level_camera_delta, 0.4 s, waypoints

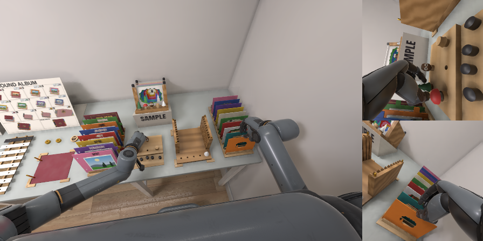R 308 609 351, 0 100 0, -14 0 99, 13, tips 17 32 124, 25 62 125, 6 62 125, -13 40 67. L -251 730 375, -47 77 43, -52 15 -84, 13, tips 16 -26 124, 25 -67 125, 6 -44 75, -13 -40 66. Base. Head -8 55. Camera 777, 0 82 57, 100 0 0

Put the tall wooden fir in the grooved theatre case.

R500500500t500500500i500500500m500500500r500500501 L501502502500500500489t500491500i499509501m500500500r500500500 B500500500
